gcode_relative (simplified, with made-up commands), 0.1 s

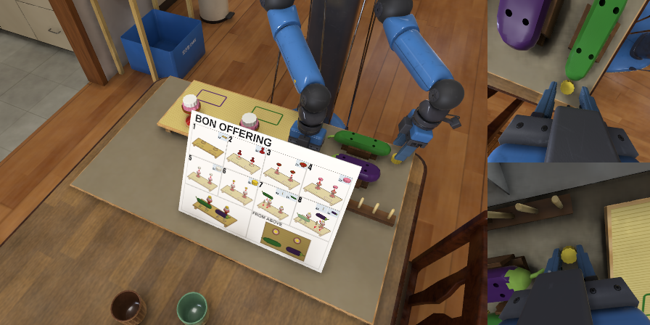R 455 103 749, 18 0 -98, 0 -100 0, 31. L 322 358 782, 5 -17 -98, -96 -26 0, 46. Base. Camera 1095 247 1595, -53 -29 -80, -44 90 -3

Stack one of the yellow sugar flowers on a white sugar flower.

T1 G91 G1 X0.0 Y0.0 Z0.0 A0.0 B0.0 C0.0 S25.1
